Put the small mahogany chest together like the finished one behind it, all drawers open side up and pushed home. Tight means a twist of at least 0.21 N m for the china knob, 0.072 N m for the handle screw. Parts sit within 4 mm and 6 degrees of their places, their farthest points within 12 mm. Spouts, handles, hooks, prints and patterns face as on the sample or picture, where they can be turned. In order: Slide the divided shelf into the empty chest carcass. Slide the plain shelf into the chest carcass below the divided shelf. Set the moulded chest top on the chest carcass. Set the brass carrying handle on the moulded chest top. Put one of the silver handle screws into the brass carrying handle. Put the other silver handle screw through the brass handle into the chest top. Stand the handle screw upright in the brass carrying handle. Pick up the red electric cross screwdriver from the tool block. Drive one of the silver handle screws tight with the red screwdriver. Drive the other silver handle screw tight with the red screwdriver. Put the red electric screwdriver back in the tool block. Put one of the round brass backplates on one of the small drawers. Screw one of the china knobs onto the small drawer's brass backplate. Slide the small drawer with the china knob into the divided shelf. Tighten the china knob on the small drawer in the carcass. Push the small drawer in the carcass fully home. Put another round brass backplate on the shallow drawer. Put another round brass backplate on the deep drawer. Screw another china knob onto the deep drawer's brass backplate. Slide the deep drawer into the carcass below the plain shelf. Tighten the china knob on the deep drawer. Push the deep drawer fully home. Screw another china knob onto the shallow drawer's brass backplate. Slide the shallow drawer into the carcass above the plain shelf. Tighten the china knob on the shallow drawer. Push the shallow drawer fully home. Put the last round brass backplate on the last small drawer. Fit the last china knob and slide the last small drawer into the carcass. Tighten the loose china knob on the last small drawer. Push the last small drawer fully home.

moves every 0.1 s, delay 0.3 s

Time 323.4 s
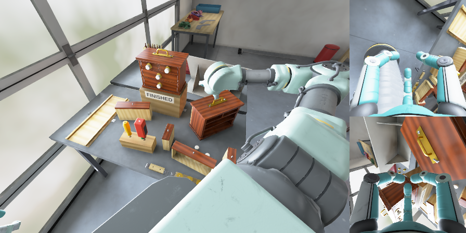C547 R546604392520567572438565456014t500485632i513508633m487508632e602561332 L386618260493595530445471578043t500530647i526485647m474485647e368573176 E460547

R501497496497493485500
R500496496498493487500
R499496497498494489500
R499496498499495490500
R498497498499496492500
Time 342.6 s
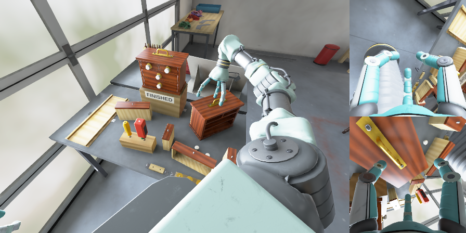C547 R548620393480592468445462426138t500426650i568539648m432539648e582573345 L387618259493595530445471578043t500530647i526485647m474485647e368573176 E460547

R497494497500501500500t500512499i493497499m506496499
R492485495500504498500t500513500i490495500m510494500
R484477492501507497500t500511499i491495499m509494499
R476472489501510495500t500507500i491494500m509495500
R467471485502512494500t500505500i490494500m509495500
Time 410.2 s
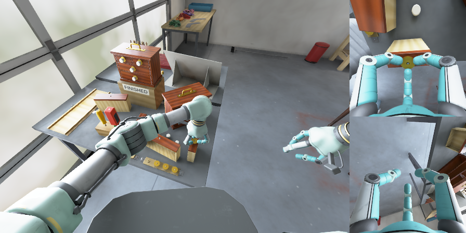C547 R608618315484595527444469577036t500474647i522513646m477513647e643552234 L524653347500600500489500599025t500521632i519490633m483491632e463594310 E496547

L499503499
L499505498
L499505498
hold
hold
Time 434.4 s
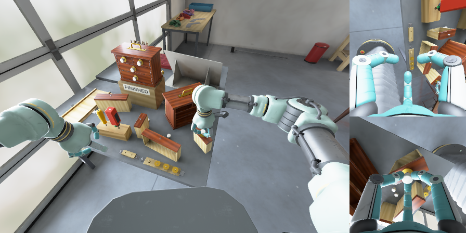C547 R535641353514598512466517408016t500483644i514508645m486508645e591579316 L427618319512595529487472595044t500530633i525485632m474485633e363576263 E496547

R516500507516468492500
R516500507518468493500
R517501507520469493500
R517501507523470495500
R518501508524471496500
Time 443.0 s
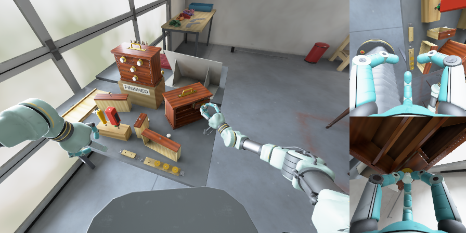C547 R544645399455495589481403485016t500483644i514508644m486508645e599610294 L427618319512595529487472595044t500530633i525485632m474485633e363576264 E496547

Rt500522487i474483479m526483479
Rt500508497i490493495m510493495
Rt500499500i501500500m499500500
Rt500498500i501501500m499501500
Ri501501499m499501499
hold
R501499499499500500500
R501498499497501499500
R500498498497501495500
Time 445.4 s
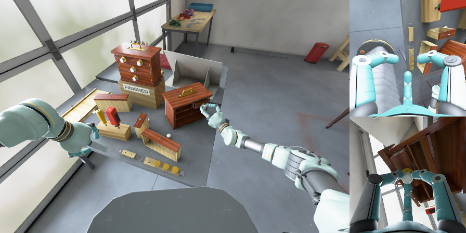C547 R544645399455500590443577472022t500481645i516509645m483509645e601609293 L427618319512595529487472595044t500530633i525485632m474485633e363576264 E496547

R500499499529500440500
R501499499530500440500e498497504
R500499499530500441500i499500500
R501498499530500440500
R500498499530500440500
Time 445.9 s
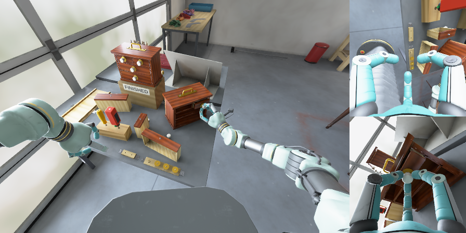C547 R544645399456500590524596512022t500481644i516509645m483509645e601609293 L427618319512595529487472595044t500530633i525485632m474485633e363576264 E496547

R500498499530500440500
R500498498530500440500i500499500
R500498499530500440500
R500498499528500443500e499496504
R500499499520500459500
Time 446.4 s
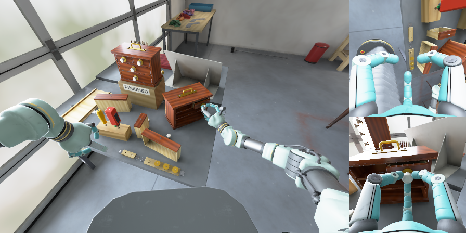C547 R544645399456500590582541540022t500481644i516510645m483509645e601608294 L427618319512595529487472595044t500530633i525485632m474485633e363576264 E496547

hold
hold
Rt500500501
hold
hold
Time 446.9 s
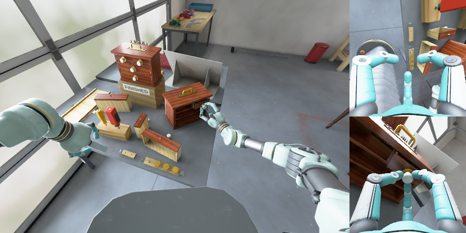C547 R544645399456500590588483544022t500481644i516509645m483510645e601607295 L427618319512595529487472595044t500530633i525485632m474485633e363576264 E496547

R500498498t500496502i503502502m501500502
hold
Rm501499501
R501498498t500498500m504498500
Rt500502499i499499499m501499499
Rt500509497i490494496m508495496
Rt500515494i483490491m516491491
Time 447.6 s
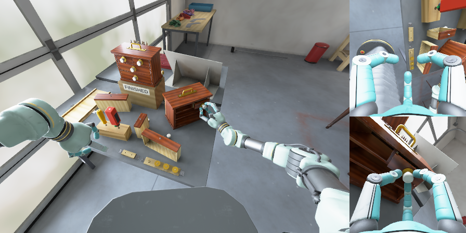C547 R544645399456500590588484544026t500477647i519511647m484509647e601607294 L427618319512595529487472595044t500530633i525485632m474485633e363576264 E496547

Rt500516493i480489489m520489488
Rt500509496i488493494m513493493
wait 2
Ri487493493
hold
Rt500510496m514493492
Rt500510495i486492492
Rm515492491
R500498499495500510500t500511495i485492492
R500498499486500529500
R500498498477500547500m516492491
R500498498472500558500i484492491
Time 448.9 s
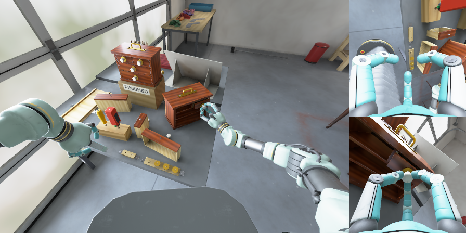C547 R544645399456500590589486544018t500482645i515508645m486507645e601607294 L427618319512595529487472595044t500530633i525485632m474485633e363576264 E496547

R500498498470500561500
R500497499470500562500
R501498499469500562500t500512494i483491490m517491490
R500498499469500562500t500513494i482490490m518490489
R501498499469500561500
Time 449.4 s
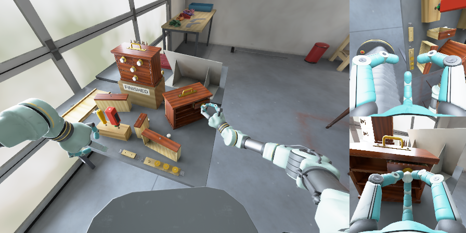C547 R544645399456500590568565534018t500482645i515509645m487507645e601608294 L427618319512595529487472595044t500530633i525485632m474485633e363576264 E496547

R500498499470500561500t500513493i482490489
R500498499470500561500
R500499499470501562500
R500498499469500562500
R500498499469500562500
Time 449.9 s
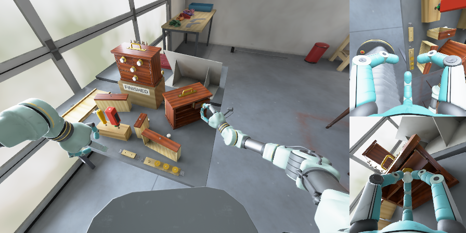C547 R544645399456500590498600499018t500482645i515509645m487508645e601609293 L427618319512595529487472595044t500530633i525485632m474485633e363576264 E496547

R501498499469500562500
R501498499470500562500
R500499499470500562500
R500499499470500561500
R500499499469500561500
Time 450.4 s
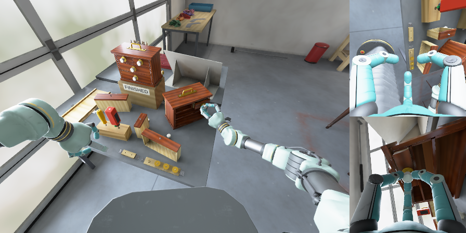C547 R544645399456500590423552462018t500482645i515508645m487508645e601609293 L427618319512595529487472595044t500530633i525485632m474485633e363576264 E496547

R500499499469500562500
R500499498469500562500t500513494i481491489
R500499498469500562500
R500499498469500562500
R500499499469500562500
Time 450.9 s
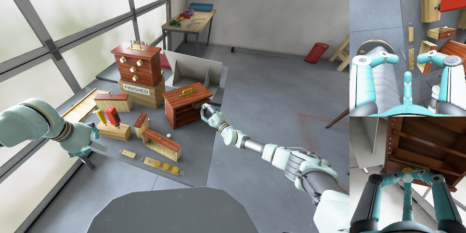C547 R544645399456500590419457460018t500482645i515508645m487507645e601610293 L427618319512595529487472595044t500530633i525485632m474485633e363576264 E496547

R500499499475500551500e498497504
R499499499484500532500
hold
hold
hold
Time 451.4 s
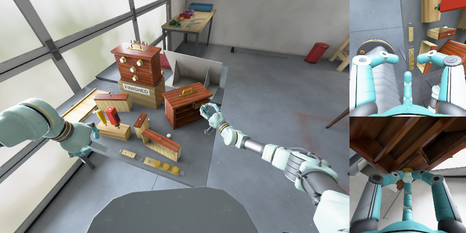C547 R544645399456500590483402492018t500482645i515509645m487507645e601609293 L427618319512595529487472595044t500530633i525485632m474485633e363576264 E496547

hold
Rt500506497i490495495m510494495
Rt500501500i499500500m501500500
Rt500499500i501501500m499501500
Rt500497500i502501500m498501500
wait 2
Rt500501500
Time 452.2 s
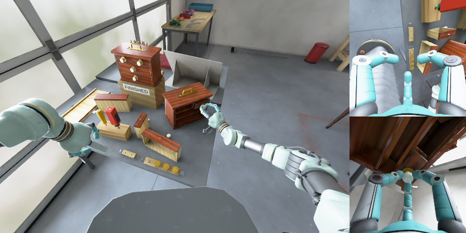C547 R544645399456500590490401495023t500480645i517511646m484509646e601609293 L427618319512595529487472595044t500530633i525485632m474485633e363576264 E496547

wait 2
R501498498501500500500
R501498498506500490500
R501498498515500472500
R500498499523500455500
R500498499527500445500
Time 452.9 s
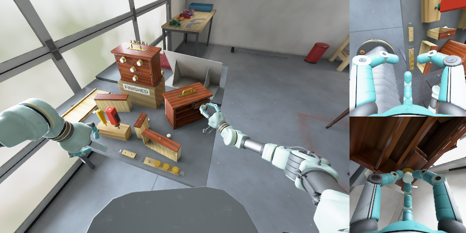C547 R544645399456500590490401495023t500480645i518511646m484509646e601609293 L427618319512595529487472595044t500530633i525485632m474485633e363576264 E496547

R500498499529501442500
R500498499529501441500
R500498499529501440500
R500499499529500440500
R500499498529500440500e499497504
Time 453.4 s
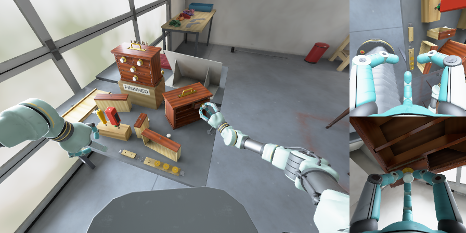C547 R544645399456499590427442464023t500480645i518511646m484509646e601610293 L427618319512595529487472595044t500530633i525485632m474485633e363576264 E496547

R501499498529500441500
R501498499530500441500
R500498499529500441500
R500499499529500440500m501501499
R500499498529501441500
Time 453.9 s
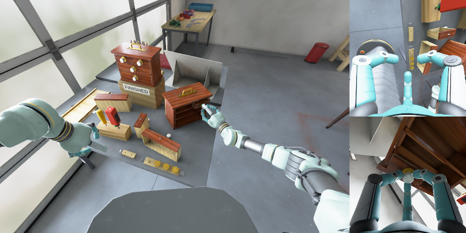C547 R544645399456500590415533459024t500480645i518511646m483509646e601609293 L427618319512595529487472595044t500530633i525485632m474485633e363576264 E496547

R501499499530500441500
R501499499530500441500
R500498499529500440500
R500498498529501440500m500499500e499498503
R500498498529501441500
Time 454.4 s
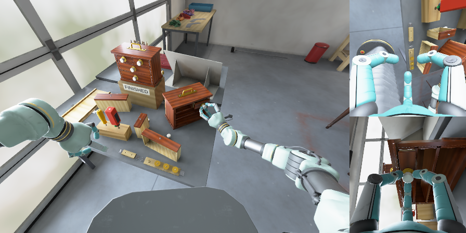C547 R544645399456500590476596489024t500480645i518511646m484510645e601609293 L427618319512595529487472595044t500530633i525485632m474485633e363576264 E496547

R500498499530500441500t500499500i501501500m497501501
R500498499529500441500t500497501i502501501m496502501
R500498499529500440500
R500498499529500441500i502501501m498502501
R501498499529500440500t500498501
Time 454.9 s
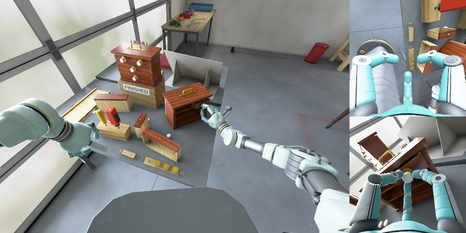C547 R544645399456500590550583525025t500480645i518511646m483510645e601608294 L427618319512595529487472595044t500530633i525485632m474485633e363576264 E496547

R500498499525500451500
R500498498516500469500m499500500
hold
hold
hold
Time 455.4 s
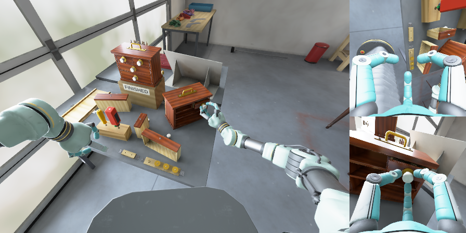C547 R544645399456500590590508544031t500476647i520512647m480512647e601608294 L427618319512595529487472595044t500530633i525485632m474485633e363576264 E496547

hold
Rt500505500i496497500m507496500
Rm509495500
Rt500506500i495497500m504498500
Rt500506500i495497500
R500498499t500503499i497498499m504498498
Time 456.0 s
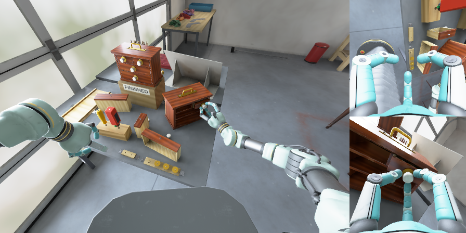C547 R544645399456499590590501544022t500480647i517510647m484509647e601608294 L427618319512595529487472595044t500530633i525485632m474485633e363576264 E496547

Rt500507496i491494494m512493494
Rt500511494i485491491m518490491
Rm517491491
R500498499
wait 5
R500498499495500510500
R500498499486500528500
R500498499477500546500
R500498498473500556500i485493492m515490492
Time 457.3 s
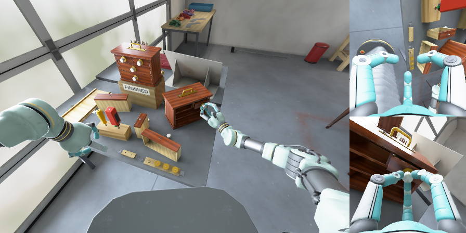C547 R544645399456500590590503544018t500483646i515508646m486508646e601608294 L427618319512595529487472595044t500530633i525485632m474485633e363576264 E496547

R500498498471500559500
R501498498471500559500
R501498499471500559500
R501498499471500559500e498498503
R500498499471500560500t500511494i484494492
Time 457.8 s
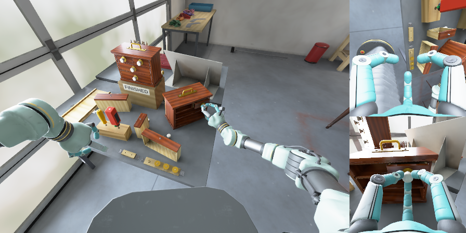C547 R544645399456500590565569532018t500483646i516508646m486508646e601609293 L427618319512595529487472595044t500530633i525485632m474485633e363576264 E496547

R500498499471500560500
R501499499471500560500
R500499499471500559500t500511495m514490491
R500498499471500559500
R500498499471500560500
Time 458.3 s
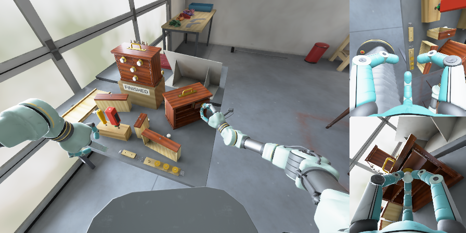C547 R544645399456500590487599494018t500483646i515509646m486508647e601609293 L427618319512595529487472595044t500530633i525485632m474485633e363576264 E496547

R500498499471500560500
R500499499471500560500
R500499499471500559500
R500499499471499559500
R500499499471499560500
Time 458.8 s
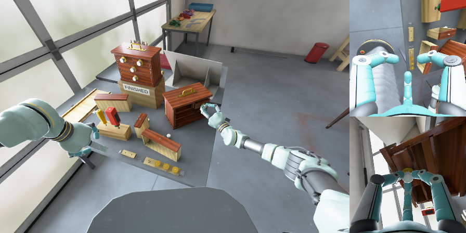C547 R544645399456500590420545461018t500483646i515509646m486508646e600610293 L427618319512595529487472595044t500530633i525485632m474485633e363577264 E496547

R500499499471499560500
R500498499470500560500
R500498499470500559500
R500498499471500559500
R500499499471500559500
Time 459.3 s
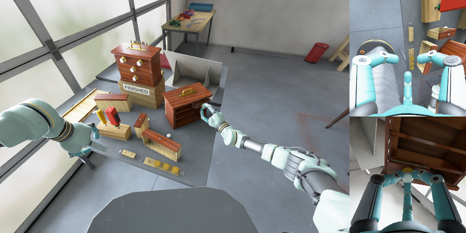C547 R544645399456499590421453461018t500483646i515509646m486508646e600610293 L427618319512595529487472595044t500530633i525485632m474485633e363577264 E496547

R500499498476500549500
R500499498485500531500
R500499498493500514500
hold
R500498499
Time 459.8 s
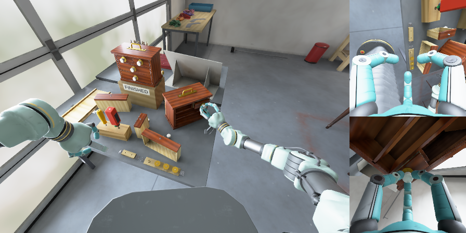C547 R544645399456500590487401493018t500483646i515509646m486508646e600610293 L427618319512595529487472595044t500530633i525485632m474485633e363577264 E496547

hold
Rt500508496i488495494m511492494
Rt500503499i496498498m504497498
Rt500499500i501500500m499500500
Rt500498500i502501500m498501500
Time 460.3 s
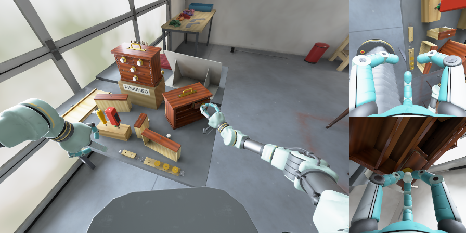C547 R544645399456500590490401495018t500482646i515509646m486508646e600610293 L427618319512595529487472595044t500530633i525485632m474485633e363577264 E496547

Rt500497500i502502500m498501500
Rt500496500i503502500m497502500
Rt500497500
Rm497502500
Rt500499500i501501500
Rm498501500
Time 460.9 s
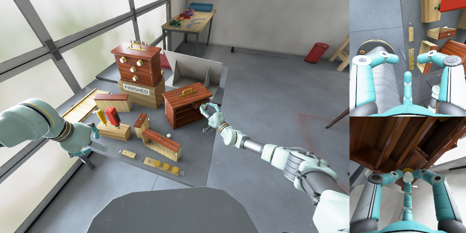C547 R544645399456500590490401495029t500477646i520511647m481511647e600610293 L427618319512595529487472595044t500530633i525485632m474485633e363576264 E496547

Rt500499500
Ri501500500
R500498498501500497500
R500498498509500481500
R500498499518500462500e499497504
R501498499525500448500
R501498499528500442500
R501498499529500441500
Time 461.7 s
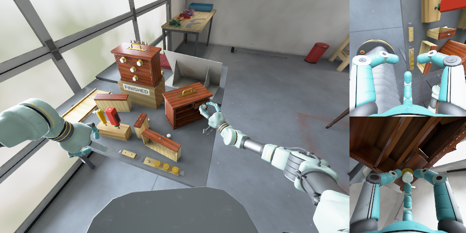C547 R544645399456500590466407484032t500476646i521512647m479512647e600610293 L427618319512595529487472595044t500530633i525485632m474485633e363576264 E496547

R500498499529500440500
R500498499529499440500
R500499498529499441500
R500498498529499441500
R500499499530500441500e497498504
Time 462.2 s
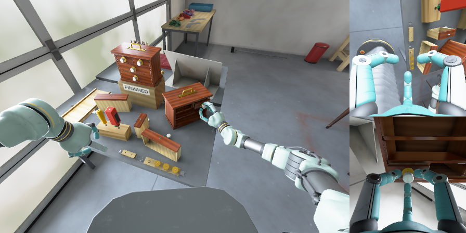C547 R544645399456501590412477458032t500476646i521512647m479512647e601609293 L427618319512595529487472595044t500530633i525485632m474485633e363576264 E496547

R500498499530500440500
R500498499530500440500
R500498498529500440500
R500498498529500441500
R501499499529500441500
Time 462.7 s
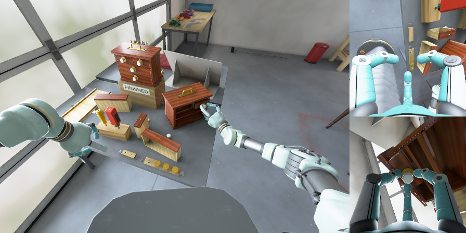C547 R544645399456500590428559465032t500476646i521512647m479512647e601609294 L427618319512595529487472595044t500530633i525485632m474485633e363576264 E496547

R501499499529500441500
R500499499529500440500e498497505
R500498499529500440500
R500498499529499440500
R500498499529499441500
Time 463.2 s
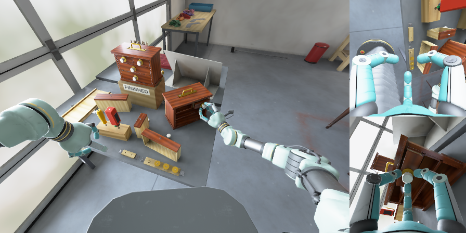C547 R544645399457501590510599504032t500476646i521512647m479512647e601608294 L427618319512595529487472595044t500530633i525485632m474485633e363576264 E496547

R500498498529499441500
R500498498529500441500
R500498498530500440500
R500498499528500443500
R500499499520500459500
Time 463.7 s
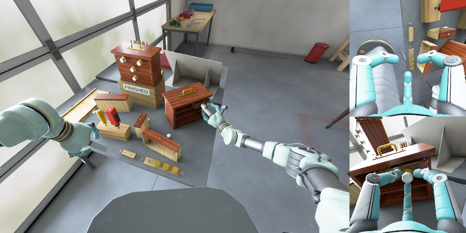C547 R544645399456501590574556536032t500476646i521512647m479512647e601607295 L427618319512595529487472595044t500530633i525485632m474485633e363576264 E496547

R500498499
hold
hold
hold
Rt500504500i496498500m504498500
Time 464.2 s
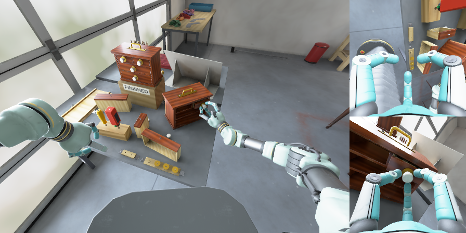C547 R544645399457501590590500543032t500476646i521512647m479512647e601607295 L427618319512595529487472595044t500530633i525485632m474485633e363576264 E496547

Rt500510500
R500498499t500504500i496498500m505497500
Rt500502500i495498500m505497500
Rt500498500i496497500m505497500
Rt500502499i497498498m504498498
Rt500509496i490495494m510495494
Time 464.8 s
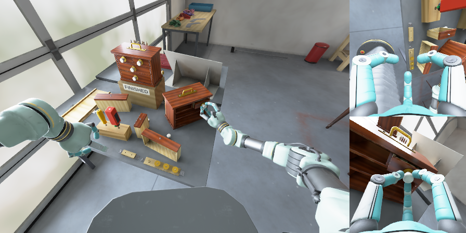C547 R544645399457501590590501543022t500482647i517510647m483509647e601607295 L427618319512595529487472595044t500530633i525485632m474485633e363576264 E496547

Rt500514493i484491490m517491489
Rt500515493i481490489m520489488
Rt500512495i485492492m516491491
Rt500511496m515492492
Ri486492492
Rt500511495
hold
R500498499499500503500
R500498499491500519500
R500498498482500538500
R501498498475500552500e498500501
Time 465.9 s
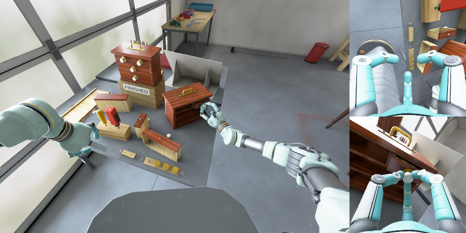C547 R544645399456501590590501544018t500484646i515508646m485508646e601607295 L427618319512595529487472595044t500530633i525485632m474485633e363576264 E496547

R501498498472500558500
R501498498471500559500
R500498498470500560500
R500499498470500560500
R500499498471501560500
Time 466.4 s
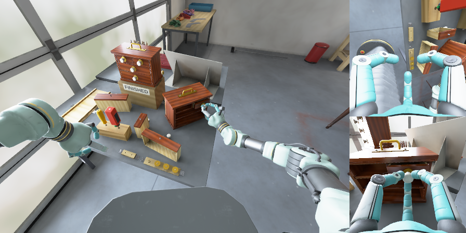C547 R544645399456500590566568532018t500484646i515508646m485509646e601607295 L427618319512595529487472595044t500530633i525485632m474485633e363576264 E496547

R500498499471501560500i485493493
R500498499471501560500
R500499499470500560500
R500499499470500560500
R501499499471500560500
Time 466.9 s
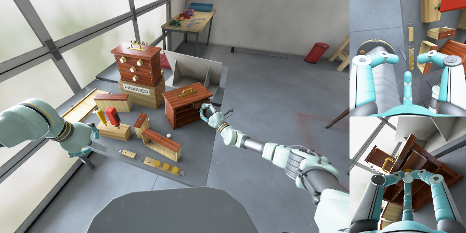C547 R544645399456500590487599493018t500484646i516509646m485509646e601609294 L427618319512595529487472595044t500530633i525485632m474485633e363576264 E496547

R501499499471500560500
R500499499471500560500
R500498499470500560500
R500498499470500560500
R500498499471500560500i484494492m514492492
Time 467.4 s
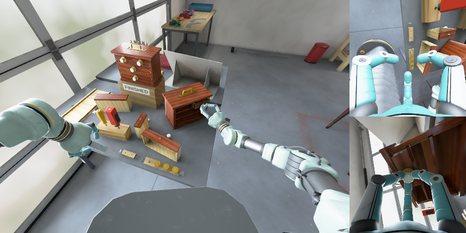C547 R544645399456500590420544461018t500484646i516509646m485509646e601609293 L427618319512595529487472595044t500530633i525485632m474485633e363576264 E496547

R500498499471501560500
R500498499471501560500
R500498498470500560500
R500498499471500560500
R500498499471500560500
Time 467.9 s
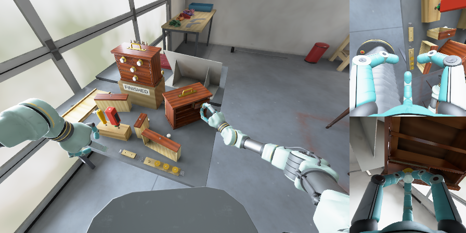C547 R544645399457500590421452462018t500484646i515509646m485509646e600610293 L427618319512595529487472595044t500530633i525485632m474485633e363576264 E496547

R500498499473500557500
R500498498480500541500
hold
hold
hold
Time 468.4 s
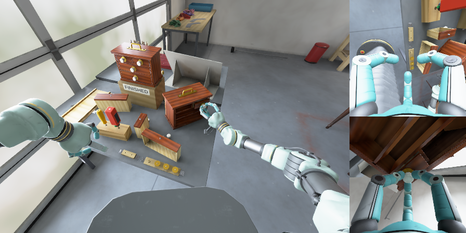C547 R544645399456500590489401495018t500484646i515509646m485509646e600610293 L427618319512595529487472595044t500530633i525485632m474485633e363576264 E496547

hold
Rt500508496i488495494m511494495
Rt500503499i496498499m504498499
Rt500499500i501500500m499500500
Rt500498500i502501500m498501500
Rt500497499i502502499m497502499
Rt500496500i503502500m497502500
Rt500496500i503502500m497502500
hold
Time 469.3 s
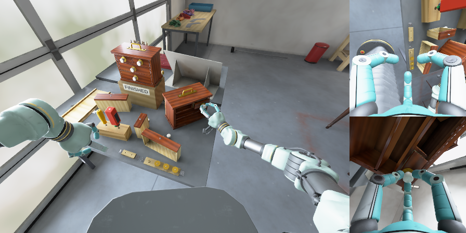C547 R544645399456501590492400497023t500481646i517510646m483510646e601610292 L427618319512595529487472595044t500530633i525485632m474485633e363576264 E496547

Rt500498500m498501500
R500498499500500501500
R500498499502500498500
R500498499510500482500e498497505
R500498499519500462500
R500498499526500448500
